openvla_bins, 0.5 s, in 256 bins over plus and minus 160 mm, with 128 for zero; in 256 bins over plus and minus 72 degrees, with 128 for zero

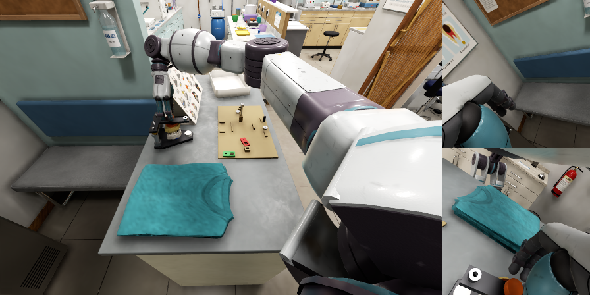R -230 -152 747, 0 70 71, -2 71 -70, 39, tips 22 29 153, 34 88 155, 9 88 155. L -564 -73 222, 0 70 72, 73 49 -48, 119, tips 22 14 152, 30 -130 154, 6 -130 154. Base. Head -47 45. Camera 573, 0 -70 -71

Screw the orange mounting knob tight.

128 131 131 129 128 127 79 129 129 128 128 127 128 128 126 128 128 128 128 128 128 128 255 128 128 128 128 128 128 128 128 128 128 128 128 128 128
